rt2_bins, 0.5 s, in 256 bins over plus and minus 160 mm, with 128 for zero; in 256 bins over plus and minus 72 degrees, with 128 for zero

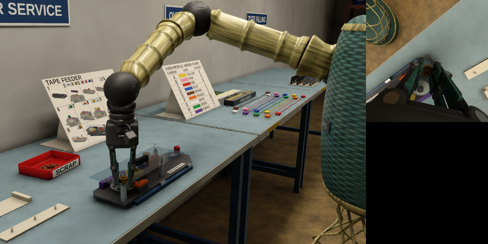R 730 50 92, 0 0 -100, 99 17 0, 22. Base. Camera 550 985 488, 3 -97 -25, -100 -3 2

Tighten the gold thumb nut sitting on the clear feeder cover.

0 128 128 128 128 128 145 173 128 128 128
